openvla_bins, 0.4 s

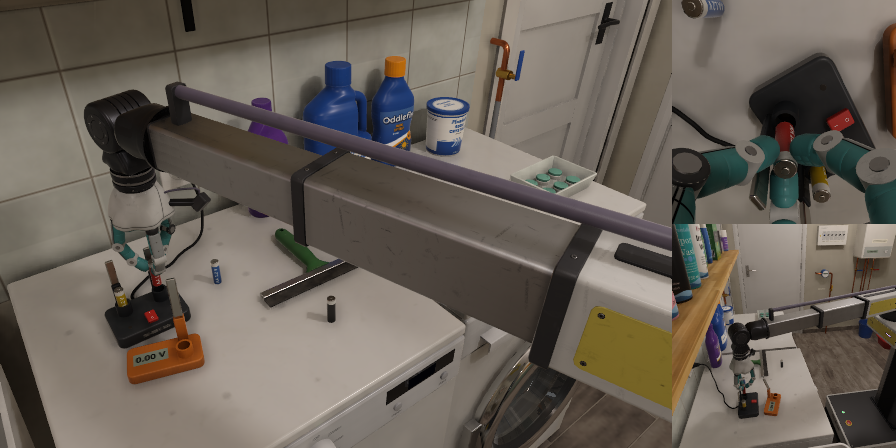R -295 63 836, -3 82 58, -41 52 -75, 9, tips 0 -12 146, 11 6 146, -11 6 146. Camera 613, 0 -83 -55

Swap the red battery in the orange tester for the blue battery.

128 143 138 128 128 128 0 128 128 128 128 128 128 128 128 128
